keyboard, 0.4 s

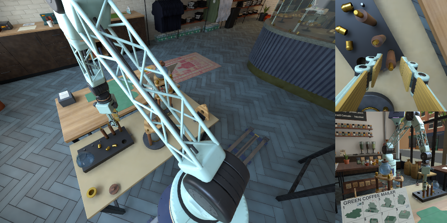R -399 777 580, 0 100 0, 1 0 100, 44. Base. Camera 1661, 0 75 66, 100 0 0

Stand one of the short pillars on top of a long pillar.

> f11
